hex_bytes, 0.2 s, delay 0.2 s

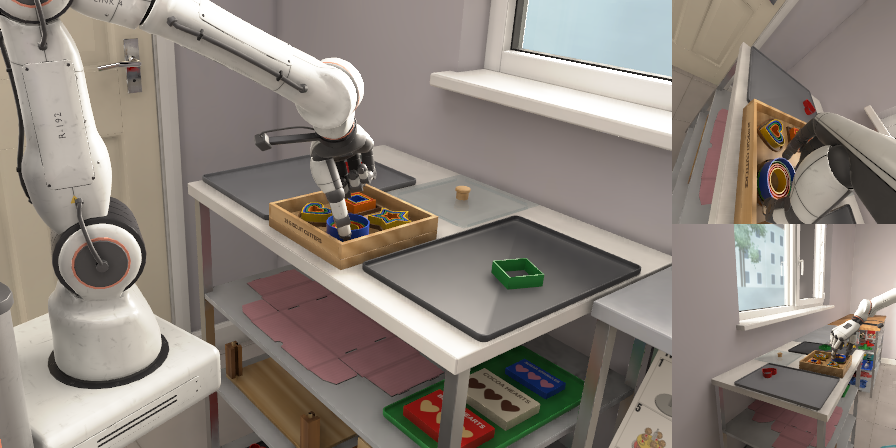R 24 479 1156, 23 97 4, -8 -2 100, 46, tips 21 20 177, 21 113 178, 9 62 103, -14 58 92, -30 55 83. Base. Camera 1391, 1 39 92, 100 -3 0

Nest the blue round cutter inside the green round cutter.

8057F681180B7E77FDAC1800800800800800800800800800800800800800800800800800800
